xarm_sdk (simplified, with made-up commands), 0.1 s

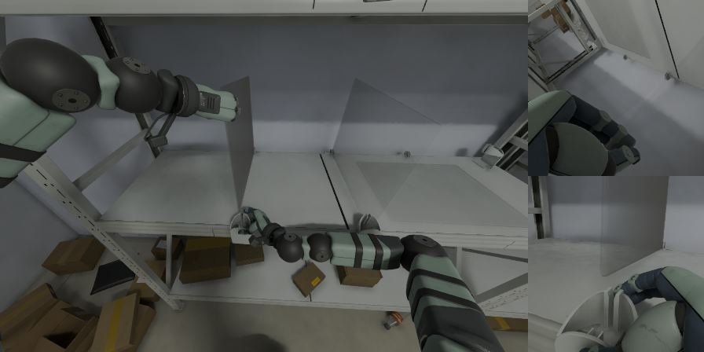R 504 26 1049, 28 75 -60, 95 -15 26, 46, tips 14 9 104, 19 69 106, 5 66 105, -9 36 46. L 568 34 1399, 93 -11 -35, 18 97 15, 0, tips 14 -32 104, 18 -43 105, 5 -42 105, -10 -39 102. Base. Head -6 39. Camera 138 -9 1547, 77 -8 -63, -10 -99 0
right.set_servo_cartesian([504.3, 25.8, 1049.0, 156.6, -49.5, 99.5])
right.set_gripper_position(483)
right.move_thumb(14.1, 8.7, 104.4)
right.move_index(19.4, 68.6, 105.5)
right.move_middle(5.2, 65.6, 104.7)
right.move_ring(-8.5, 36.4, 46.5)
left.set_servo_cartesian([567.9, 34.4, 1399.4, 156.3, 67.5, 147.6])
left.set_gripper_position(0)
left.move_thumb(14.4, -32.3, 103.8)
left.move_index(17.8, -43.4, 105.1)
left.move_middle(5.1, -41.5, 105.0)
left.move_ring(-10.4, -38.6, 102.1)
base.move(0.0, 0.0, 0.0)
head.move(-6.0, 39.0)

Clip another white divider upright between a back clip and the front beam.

right.set_servo_cartesian([516.2, 23.4, 1048.1, 156.2, -49.3, 99.6])
right.set_gripper_position(326)
right.move_thumb(14.3, 47.0, 93.3)
right.move_index(18.2, 51.1, 103.2)
right.move_middle(4.9, 49.4, 99.3)
right.move_ring(-8.5, 36.5, 46.4)
left.set_servo_cartesian([569.3, 33.9, 1399.4, 156.4, 67.6, 147.8])
left.move_thumb(14.6, -63.3, 85.8)
left.move_index(15.8, -24.5, 94.9)
left.move_middle(4.1, -31.6, 99.4)
left.move_ring(-9.2, -33.7, 99.6)
base.move(0.1, 0.2, 0.0)
head.move(-5.9, 39.0)
